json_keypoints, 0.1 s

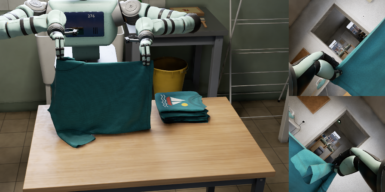R 570 -86 335, 59 4 -81, 81 5 59, 0, tips 14 36 103, 18 47 105, 4 46 104. L 572 237 299, 59 -2 -81, -81 3 -59, 0, tips 13 -36 103, 18 -46 105, 3 -45 104. Base. Camera 2079 33 941, -88 12 -46, 12 99 2
{"right": {"points": [499.8, -90.1, 432.4, 562.1, -86.4, 329.4, 578.3, -85.3, 341.2], "thumb": [13.9, 36.4, 102.8], "index": [18.4, 46.7, 104.9], "middle": [3.8, 45.7, 104.4]}, "left": {"points": [501.1, 238.9, 396.3, 563.9, 237.2, 293.5, 580.0, 236.6, 305.3], "thumb": [12.8, -36.1, 102.7], "index": [17.8, -46.5, 104.7], "middle": [3.3, -45.0, 103.9]}, "base": [0.0, 0.0, 0.000]}

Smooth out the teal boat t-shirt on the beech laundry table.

{"right": {"points": [484.2, -90.6, 414.6, 539.6, -86.9, 307.7, 556.5, -85.7, 318.4], "thumb": [14.4, 47.4, 98.7], "index": [16.7, 37.8, 101.6], "middle": [3.4, 42.8, 102.4]}, "left": {"points": [484.6, 239.4, 377.9, 540.7, 237.7, 271.4, 557.5, 236.7, 282.2], "thumb": [14.0, -46.4, 98.7], "index": [16.5, -37.9, 100.9], "middle": [3.5, -43.1, 103.0]}, "base": [0.0, -0.2, 0.000]}
